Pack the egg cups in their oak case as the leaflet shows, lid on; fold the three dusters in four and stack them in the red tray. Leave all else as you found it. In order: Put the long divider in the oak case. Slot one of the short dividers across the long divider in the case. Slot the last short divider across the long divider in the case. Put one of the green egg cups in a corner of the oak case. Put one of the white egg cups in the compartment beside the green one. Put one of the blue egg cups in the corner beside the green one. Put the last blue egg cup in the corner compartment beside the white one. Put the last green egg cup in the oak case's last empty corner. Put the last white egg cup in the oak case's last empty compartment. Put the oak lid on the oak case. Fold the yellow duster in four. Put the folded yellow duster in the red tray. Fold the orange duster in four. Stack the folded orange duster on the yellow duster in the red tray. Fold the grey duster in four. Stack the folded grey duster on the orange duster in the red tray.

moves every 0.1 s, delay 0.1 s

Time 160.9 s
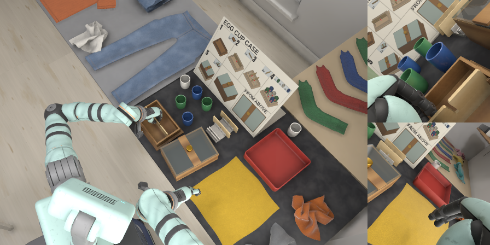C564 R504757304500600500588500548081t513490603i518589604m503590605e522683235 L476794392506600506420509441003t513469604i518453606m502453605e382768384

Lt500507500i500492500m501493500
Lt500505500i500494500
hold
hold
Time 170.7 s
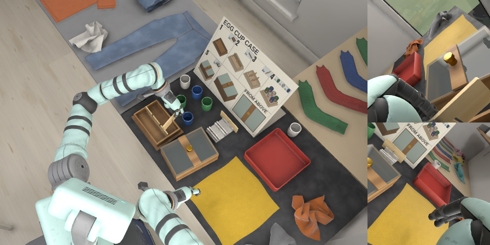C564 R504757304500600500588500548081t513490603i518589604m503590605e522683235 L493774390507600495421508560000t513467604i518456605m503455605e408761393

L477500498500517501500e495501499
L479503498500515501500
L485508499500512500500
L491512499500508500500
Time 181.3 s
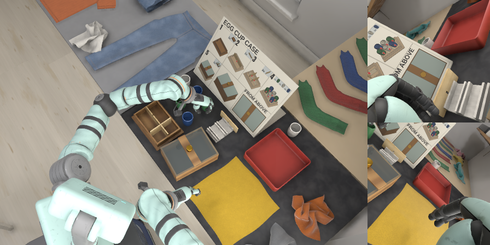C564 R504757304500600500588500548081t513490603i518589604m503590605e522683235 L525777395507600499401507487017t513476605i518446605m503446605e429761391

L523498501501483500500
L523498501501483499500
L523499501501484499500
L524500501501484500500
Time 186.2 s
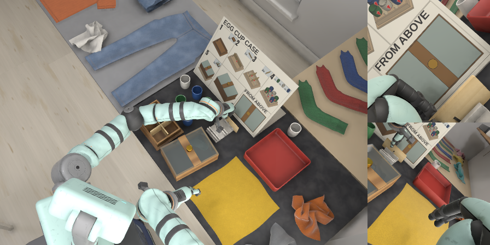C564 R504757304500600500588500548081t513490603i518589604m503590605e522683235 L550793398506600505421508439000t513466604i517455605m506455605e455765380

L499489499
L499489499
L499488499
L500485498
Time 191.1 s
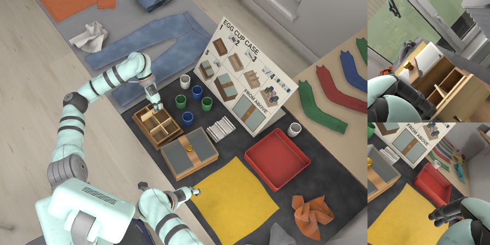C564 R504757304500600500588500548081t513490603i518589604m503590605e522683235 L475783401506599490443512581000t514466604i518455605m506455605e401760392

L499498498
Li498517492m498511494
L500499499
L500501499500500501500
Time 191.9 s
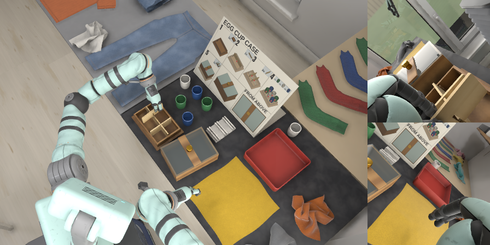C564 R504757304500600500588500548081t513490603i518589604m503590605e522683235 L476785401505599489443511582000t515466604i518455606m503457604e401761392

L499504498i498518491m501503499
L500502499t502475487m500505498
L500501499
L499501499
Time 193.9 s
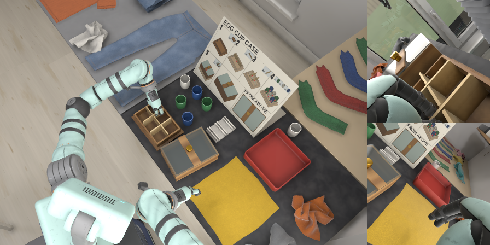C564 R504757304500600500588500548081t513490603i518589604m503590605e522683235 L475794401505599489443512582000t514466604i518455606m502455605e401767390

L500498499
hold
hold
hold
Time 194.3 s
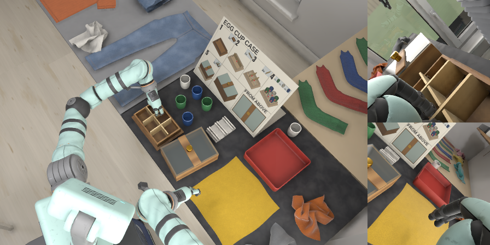C564 R504757304500600500588500548081t513490603i518589604m503590605e522683235 L476794401505599489443511582000t514466604i518455606m502455605e402767390

Lt501476488m501507496
hold
Lt501477489
Lt500489496i499509497m501503499
Lt501500500i500499500m500500501
Lt500501500m500499500
Lt500501500i500499500m500498500
Lt500502499i500498499m500498499
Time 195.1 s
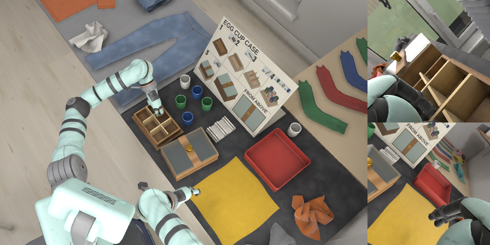C564 R504757304500600500588500548081t513490603i518589604m503590605e522683235 L476794401505599489443511582001t514467605i518453606m502454606e402767390

Lt500503500i500497500m500497500
Lt499509500i500492499m500492500
L499498498t499507500i500493500m501493500
Li500496500
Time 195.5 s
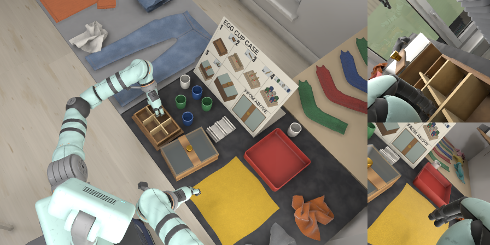C564 R504757304500600500588500548081t513490603i518589604m503590605e522683235 L476794401505599489443511582008t514471604i518450606m502450606e402767390

Lt500501500
hold
hold
L500492499
L499486499
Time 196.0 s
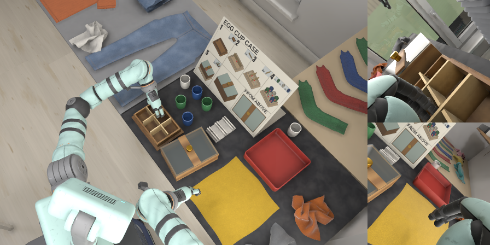C564 R504757304500600500588500548081t513490603i518589604m503590605e522683235 L475794401505599489443511582017t513475604i518446606m503445605e401766390

L499484499
L500485499t500503500i500498500m500498500
L501485499500501500500i500497500
L501485499i500498500
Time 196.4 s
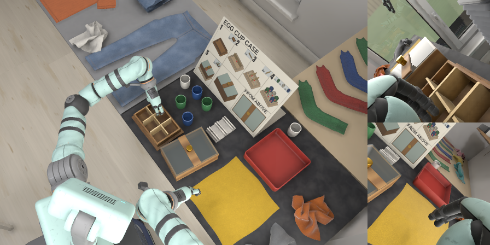C564 R504757304500600500588500548081t513490603i518589604m503590605e522683235 L476788401505599490443511582018t513476604i518445606m503445605e401763391

L502485500500499500500t500506500i500494500m500494500
L505485502501497501500t500502500i500498500m500498500
L509487504501492501500t500507500i500494500m500493500
L513491506501487501500t500502500i500499500m500498500
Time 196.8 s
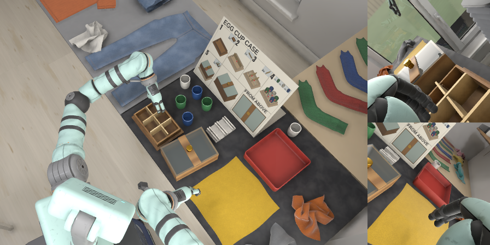C564 R504757304500600500588500548081t513490603i518589604m503590605e522683235 L477782402504599490442510581027t513481604i518440606m503441605e403759393

L516494508502485501500t500507500i500494500m500493500
L518496509502484501500t500501500i500499500m500499500
L518498509502484502500t500506500i500494500m500494500
L517498509502484502500t500501500i500498500m500499500
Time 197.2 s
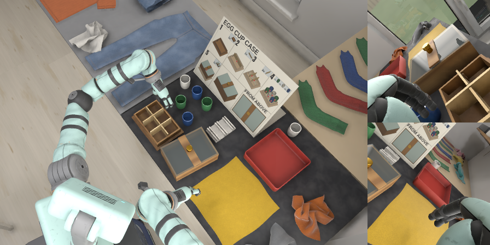C564 R504757304500600500588500548081t513490603i518589604m503590605e522683235 L485780407503600493424507564037t513485604i518436606m503435606e407758393

L517498509503484501500t500507500i500493500m500494500
L517498509503484501500t500502500i500499500m500499500
L518498509502484501500t500507500i500494500m500494500
L518498509502485501500t500502500i500498500m500498500
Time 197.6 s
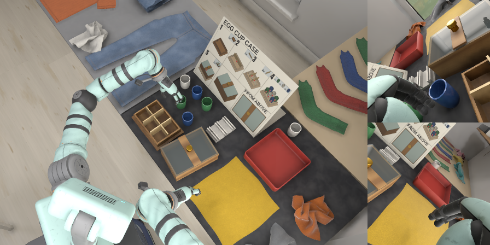C564 R504757304500600500588500548081t513490603i518589604m503590605e522683235 L492780411502600496412503547046t513490605i518431606m503431606e410758394

L517500509503485501500t500507500i500493500m500493500
L515503507502485501500t500503500i500498500m500497500
L511506504502489501500t500505500i500495500m500495500
L505509502502493500500
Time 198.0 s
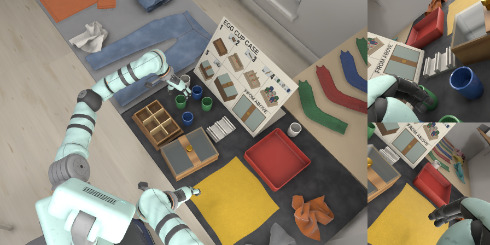C564 R504757304500600500588500548081t513490603i518589604m503590605e522683235 L499781416500600498403500526056t512495605i518426606m503426606e415758394

L502509500
L500509499500499500500
Lt500501500
hold
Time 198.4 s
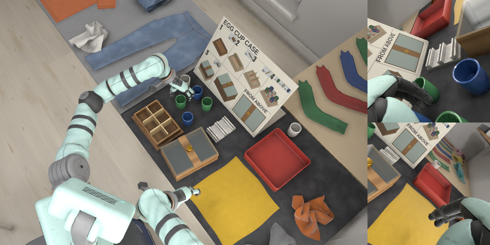C564 R504757304500600500588500548081t513490603i518589604m503590605e522683235 L501786417499600500402499520062t512498605i518423606m503423606e415760393

hold
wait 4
L499500498
L499502498
L499505499
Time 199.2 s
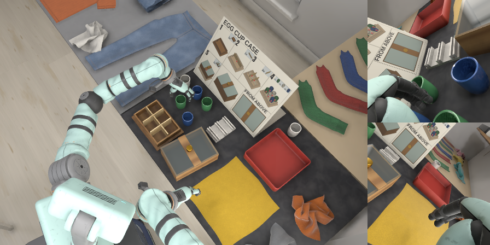C564 R504757304500600500588500548081t513490603i518589604m503590605e522683235 L501787417499600500402499520062t512499605i518423606m503423606e415761393

L500507499501500499500e503510497
L500508499
L499507498
L499505498500499500500
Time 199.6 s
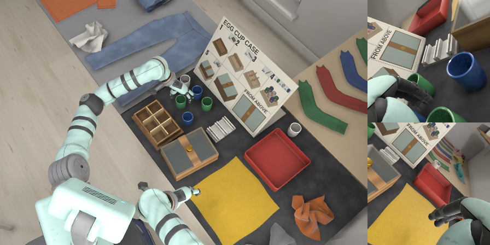C564 R504757304500600500588500548081t513490603i518589604m503590605e522683235 L501790417500600500402500520062t512499605i518423606m503423606e415763392

L499503499
hold
hold
L500498498
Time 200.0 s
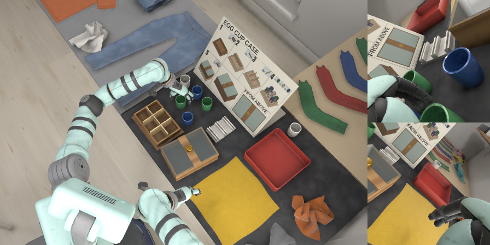C564 R504757304500600500588500548081t513490603i518589604m503590605e522683235 L501792417500600500402500519062t512499605i518423606m503423606e415764392

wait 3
Lt500496500i500502500m500505500
hold
Lt500496500i500502500m500505500
Lt500496500i500502500m500505500
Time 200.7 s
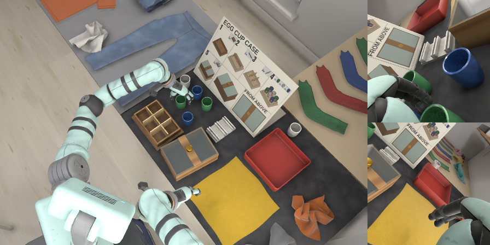C564 R504757304500600500588500548081t513490603i518589604m503590605e522683235 L501792417500600500402500519058t513496605i518425606m503427606e415764392

Lt500496500m500505500
Lt500496500i500503500m500505500
Lt500496500m500506500
Lt500496500m500506500
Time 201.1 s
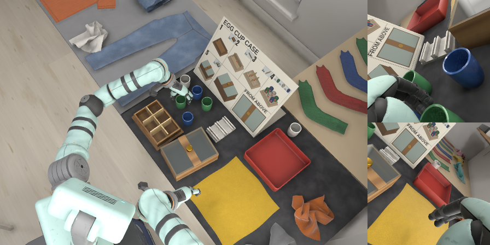C564 R504757304500600500588500548081t513490603i518589604m503590605e522683235 L501792417500600500402500519050t513492605i518427606m503432606e415764392

Lt500496500i500503500m500506500
Lt500501500m500501500
Li500503500
Li500503499
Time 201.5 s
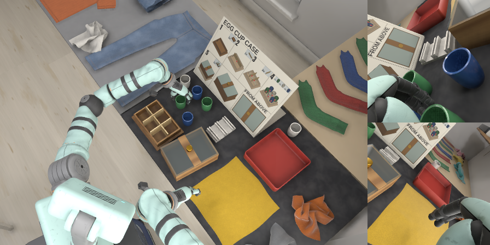C564 R504757304500600500588500548081t513490603i518589604m503590605e522683235 L501792417500600500402500519045t513491605i518431606m503436606e415764392

Li500504499
Li500505500
Li500505500
Li500505500
Lt500499500i500501500m500502499
Lt500493500i500503500m500503499
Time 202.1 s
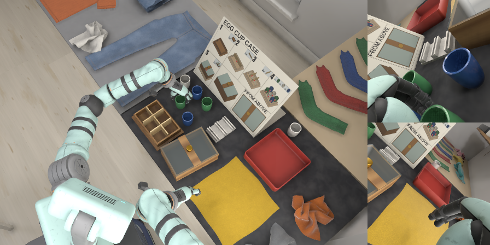C564 R504757304500600500588500548081t513490603i518589604m503590605e522683235 L501792417500600500402500519042t513492605i518437605m503436606e415764392

Lt501487499i499506499m500505499
Lt501485498i499508498
Lm501505498
Lt501486498i500510498m501507498
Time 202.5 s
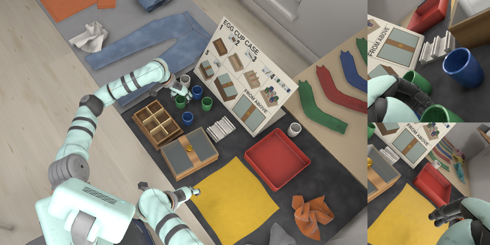C564 R504757304500600500588500548081t513490603i518589604m503590605e522683235 L501793417500600500402500519039t513489605i517437605m503437605e415764392

hold
hold
L499490499
L499482499
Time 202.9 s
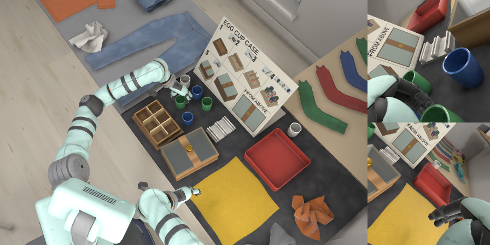C564 R504757304500600500588500548081t513490603i518589604m503590605e522683235 L501792417500600500402500519039t513489605i518437605m504438605e415765392

L499475498
L499470498
L499467499
L498468498
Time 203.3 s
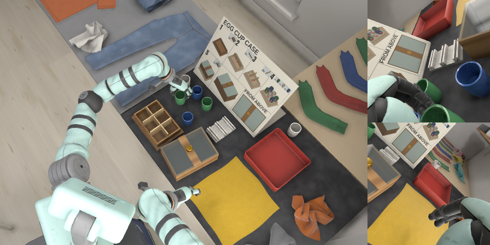C564 R504757304500600500588500548081t513490603i518589604m503590605e522683235 L501781416500600500402500519039t513489605i518437605m504438605e415759393

L493475496
L486482493
L479489490
L474495488
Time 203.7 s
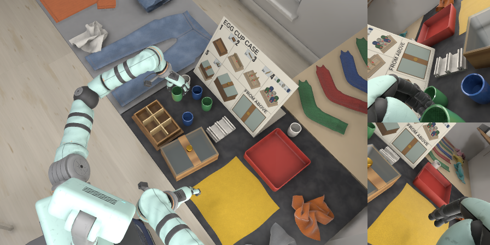C564 R504757304500600500588500548081t513490603i518589604m503590605e522683235 L497772415500600501402500519039t513489605i518437605m504438605e412753394

L471498487
L471498486e471498496
L471498486
L471498486
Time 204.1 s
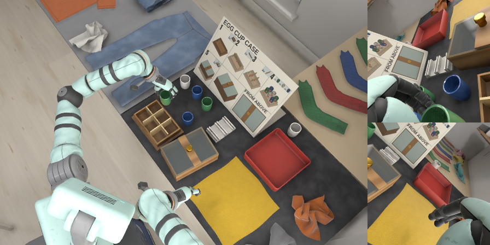C564 R504757304500600500588500548081t513490603i518589604m503590605e522683235 L485772409501600501402501519039t513489605i518438605m504438605e398751393

L471499487
L471499487
L471498486
L471499486
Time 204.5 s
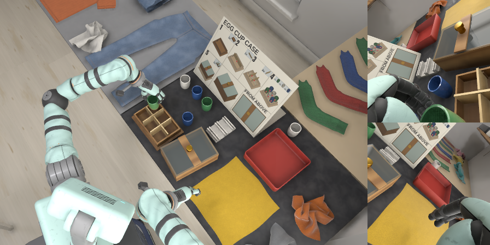C564 R504757304500600500588500548081t513490603i518589604m503590605e522683235 L471772403501600501402501519039t513489605i518438605m504438605e383752388

L474502488
L478506490e486516491
L487509493
L496510497
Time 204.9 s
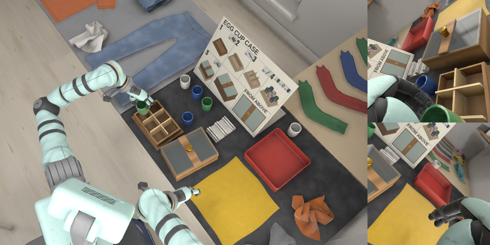C564 R504757304500600500588500548081t513490603i518589604m503590605e522683235 L462774399501600501402501519039t513489605i518438605m504438605e376757385

L499506499
hold
hold
hold
hold
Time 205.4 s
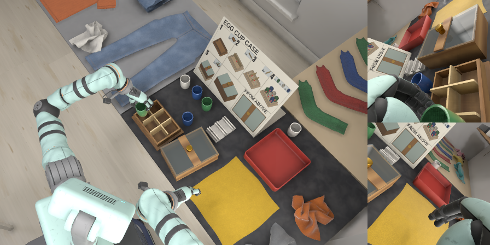C564 R504757304500600500588500548081t513490603i518589604m503590605e522683235 L462777399500600500402500519039t513489605i518438605m504438605e375759384

L501499499
L502501499
L501502499
L500503498
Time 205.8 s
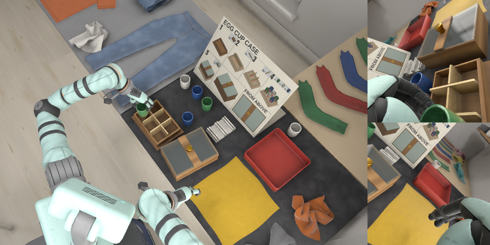C564 R504757304500600500588500548081t513490603i518589604m503590605e522683235 L463778399500600500402500519039t513489605i518438605m504438605e376759384

L500504498
L499504499
L499503499
L499503498
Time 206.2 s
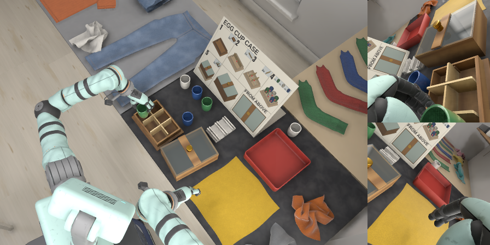C564 R504757304500600500588500548081t513490603i518589604m503590605e522683235 L463780399500600500402500519039t513489605i518438605m504438605e376761383

L500503498
L500504499
L499504499
L499503499
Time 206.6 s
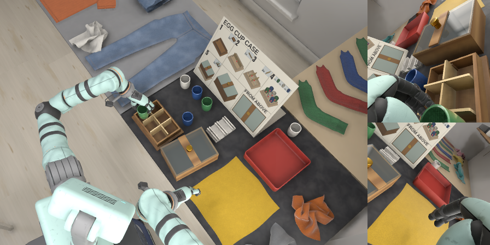C564 R504757304500600500588500548081t513490603i518589604m503590605e522683235 L463783399500600500402500519039t513489605i518438605m504438605e375763383

L500503498
L500503498
L499503499
L499503499
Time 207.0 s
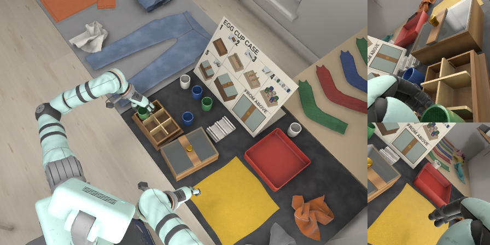C564 R504757304500600500588500548081t513490603i518589604m503590605e522683235 L463786399500600500402500519039t513489605i518438605m504438605e375764382

L499504499
L499504499
L500503498
L500502498
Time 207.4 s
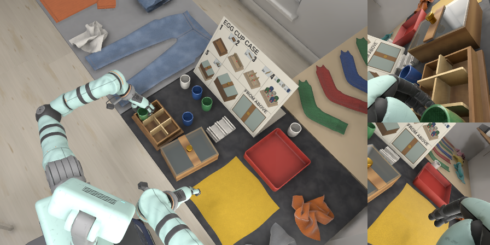C564 R504757304500600500588500548081t513490603i518589604m503590605e522683235 L463788399500600500402500519039t513489605i518438605m504438605e375766381

L499501499
L499501499
L500501499t500485498i500509499m500505499
hold
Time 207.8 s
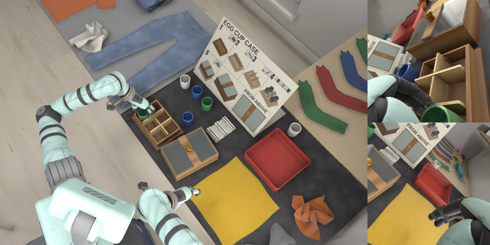C564 R504757304500600500588500548081t513490603i518589604m503590605e522683235 L463789399500600500402500519039t513489605i518438605m504438605e375767381

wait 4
L499499499
hold
hold
Lt501492499i500505499m500503499
Lt501500500i500501500m500501500
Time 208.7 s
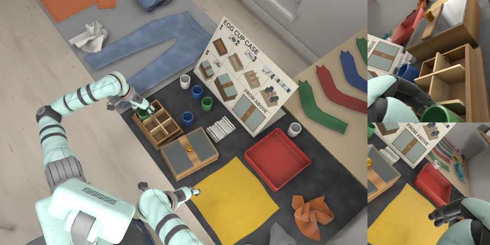C564 R504757304500600500588500548081t513490603i518589604m503590605e522683235 L463790399500600500402500519039t512489605i519437605m503438605e375767381

Lt500501500i500499500m500499500
Lt500501500i500498500m500498500
Lt500502500i500497500m500497500
Lt500502500i500496500m500497500
Lt500506500i500489500m500489500
Lt500504500i499488500m500488500
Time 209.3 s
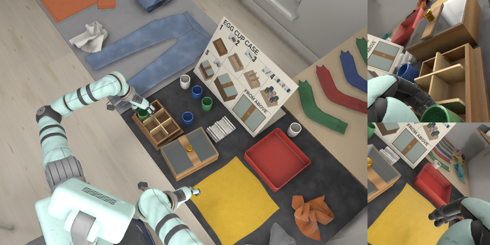C564 R504757304500600500588500548081t513490603i518589604m503590605e522683235 L462790399500600500402500519044t513492604i519436605m503436605e375767381

Lt500501500i499487500m500488500
Li499490499m500492500
Lt500498500i499489499
hold
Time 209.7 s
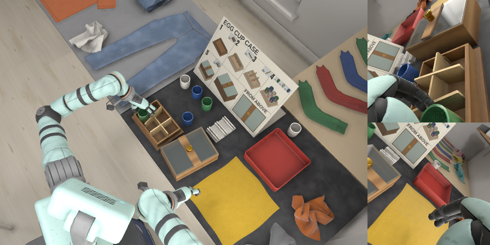C564 R504757304500600500588500548081t513490603i518589604m503590605e522683235 L462790399500600500402500519055t513495605i517431605m503424605e375767381

Li500489499m500503500
Lm500505500
Li501493499
L500499499i501504501m500504501
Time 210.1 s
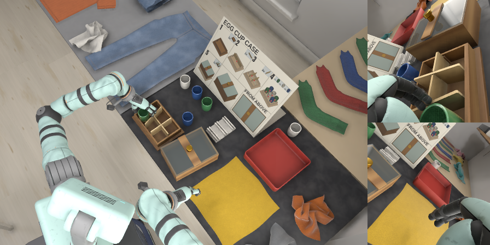C564 R505757304500600500588500548081t513490603i518589604m503590605e522683235 L463790399500600500402500519059t513494605i517420604m503424605e375767381

L499498499i501507501m500504500
L499494499i500506501
L499489499m500503500
L499486498m500501500
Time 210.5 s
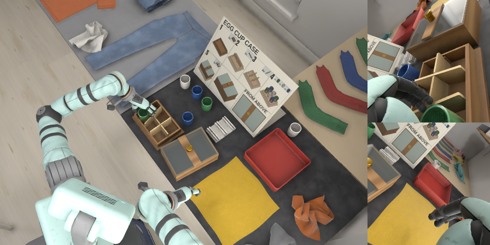C564 R504757304500600500588500548081t513490603i518589604m503590605e522683235 L463789399500600500402500519054t513494605i518426605m503428605e375767381

L500485498t500501500m500498500
L500483499
L501482501i500499500m500498500
L507485507t500501500e512492508
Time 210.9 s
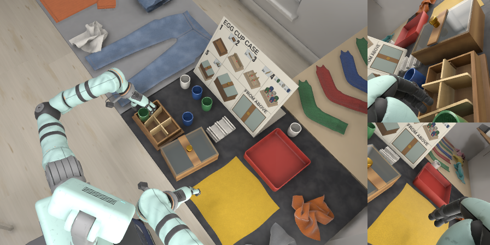C564 R504757304500600500588500548081t513490603i518589604m503590605e522683235 L463783399500600500402500519054t513494605i518427605m503427605e375762383

L515489514t500501500m500499500
L521493520
L523497522t500501500i500499500m500499500
L524498523
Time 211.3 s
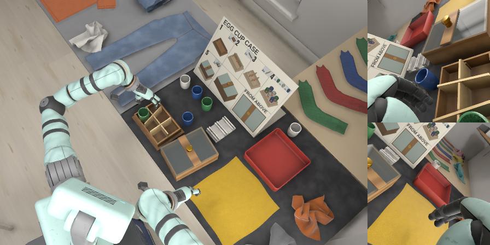C564 R504757304500600500588500548081t513490603i518589604m503590605e522683235 L469779405500600500402500519056t512495605i518426605m503426605e382758387

L524498523t500501500m500499500
L523498522
L523498522t500501500i500499500m500499500
L524498523501500499500
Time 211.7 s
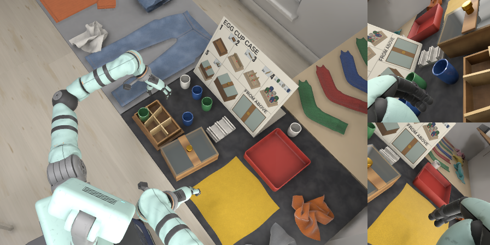C564 R504757304500600500588500548081t513490603i518589604m503590605e522683235 L480779417499600499402500519058t512496605i518425605m503425605e398755393

L525499523t500501500m500499500
L525499523
L524498523t500501500i500499500m500499500
L524498522
